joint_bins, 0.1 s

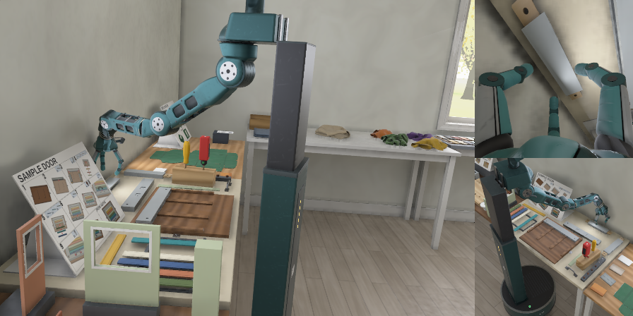R joints 8 47 46 -25 -59 -138, 671 -119 878, 3 1 -100, -74 68 -2, 78, tips 0 -47 152, 41 24 153, -41 24 153. Torso joints 701. Base. Camera -344 1295 1379, 29 -93 -24, -95 -31 7

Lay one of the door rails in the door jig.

128 128 127 128 129 128 135 128 128 128 128 128 128 128 128 128 121 128 128 128
